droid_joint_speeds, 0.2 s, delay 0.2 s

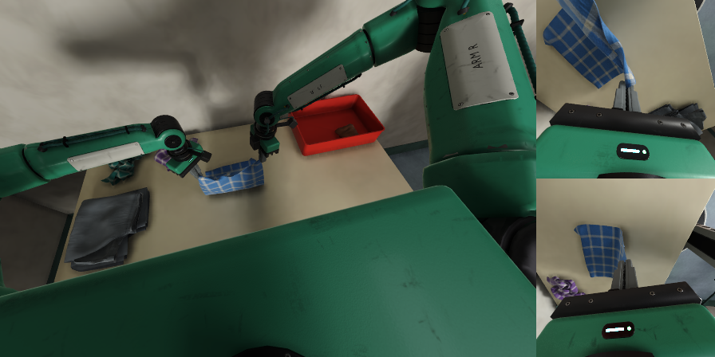R joints 107 25 -129 110 -82 50 150, 507 -94 261, -3 9 -100, -96 -28 0, 2. L joints 79 40 -98 110 80 -77 -64, 510 147 233, -5 -4 -100, -71 71 0, 2. Torso joints 827. Base. Head -14 60. Camera 121 -16 800, 48 -12 -87, -25 -97 0

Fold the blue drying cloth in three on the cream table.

[-0.28, 0.07, 0.09, 0.12, -0.41, 0.05, 0.28, 1.00, -0.15, 0.03, -0.11, 0.09, -0.22, 0.12, 0.12, 0.96, 0.024, 0.000, 0.000, 0.00, 0.00, 0.00]
